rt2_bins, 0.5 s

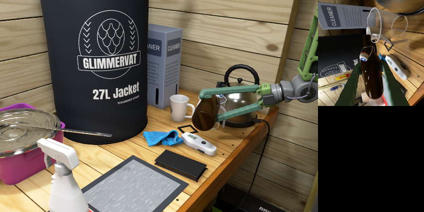R 613 -225 155, 85 40 -34, -32 -12 -94, 75. Camera 212 603 584, 54 -72 -43, -79 -61 3

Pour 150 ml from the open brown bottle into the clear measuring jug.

0 128 127 133 136 132 129 152
